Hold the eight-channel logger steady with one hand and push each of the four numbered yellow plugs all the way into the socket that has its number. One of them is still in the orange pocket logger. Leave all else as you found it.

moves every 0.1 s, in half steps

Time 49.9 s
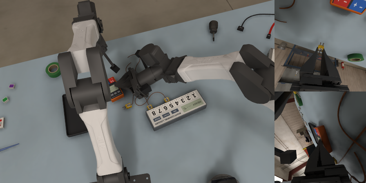C560 R466703371416546471550586491000 L445694405479587545415506447015

R768884331409516352500 L475484548
R746858351415516361500 L510516490494500497500
R720826375423516372500 L532538449475504489500
R679784396432512392500 L543546418462506485500
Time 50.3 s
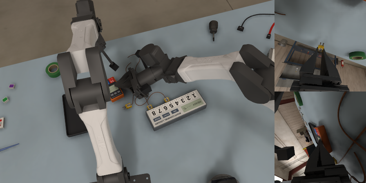C560 R465702371416546472550586491000 L446695404480588543415507448015

R638736419443510412500 L550542405458506484500
R596678442457506435500 L546530415462506485500
R564628463468504454500 L537520431470504488500
R545592474477502467500 L522510455481502493500
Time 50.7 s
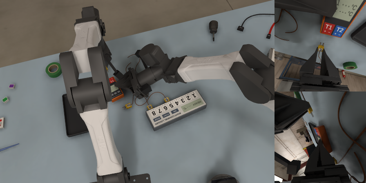C560 R465700372415543471547588492000 L452699391488596525414503450015

R532566479482502474500 L513506474
R530562479482502476500
hold
hold
